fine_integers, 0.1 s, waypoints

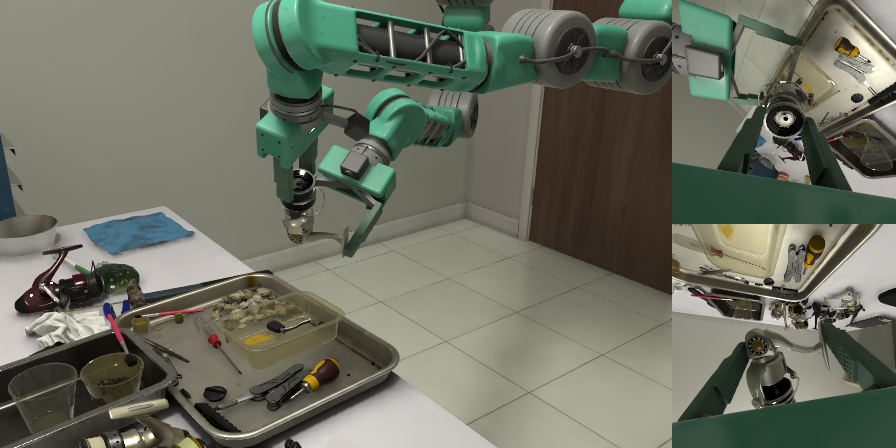R 551 45 210, 78 25 -57, -45 85 -26, 97. L 597 57 298, -24 -43 -87, 85 34 -40, 46. Base. Camera 1043 808 568, -53 -77 -35, -82 57 -1
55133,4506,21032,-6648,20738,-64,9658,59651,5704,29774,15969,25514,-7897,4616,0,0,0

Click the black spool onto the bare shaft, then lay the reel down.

55136,4508,21082,-6828,20763,-72,8776,59383,5159,28846,16158,25569,-7500,3749,-1,-11,1
